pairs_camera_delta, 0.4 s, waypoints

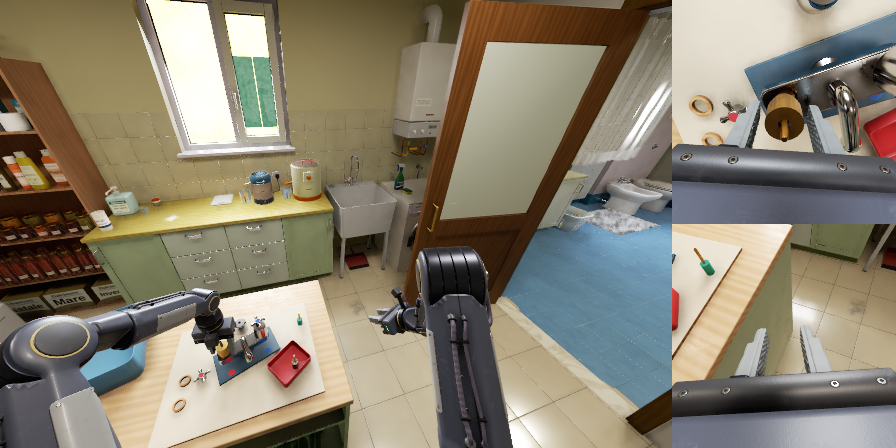R 143 325 795, -51 26 82, 75 -34 57, 34. L -376 411 744, 0 86 51, 98 -10 17, 50. Base. Camera 822, 0 -86 -51

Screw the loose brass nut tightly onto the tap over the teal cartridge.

R: position x=+0 y=+0 z=+0 | L: position x=+0 y=+1 z=+0 rotation rx=-0.1 ry=-42.6 rz=-25.0 | base forward=+0 left=+0 turn_left=+0.0
